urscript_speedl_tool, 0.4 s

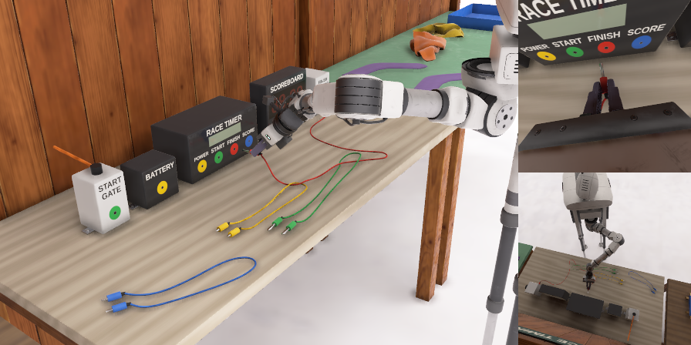R -33 719 1581, -59 73 36, 52 0 85, 12. Base. Camera 781, -2 45 89, 100 4 0

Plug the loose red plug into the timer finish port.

speedl(in_tool([0.015, 0.013, 0.040, -0.13, -0.01, 0.16]), a=5)
rq_move(255)
set_base([0.000, 0.000, 0.000])
